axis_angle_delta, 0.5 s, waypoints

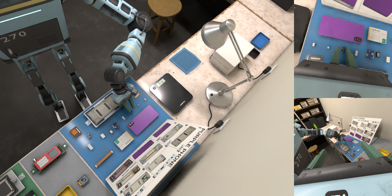R 376 -241 396, 29 92 -27, 95 -31 -2, 110. L 518 273 42, 55 14 -83, 24 -97 0, 18. Base. Camera 810 57 1027, -28 29 -91, 50 86 12

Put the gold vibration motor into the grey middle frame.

right position: 0.0 0.0 0.0
left position: 0.8 0.2 -1.8; rotation: 0.72 -0.65 -0.23 0.2
base: 0.0 0.0 0.0
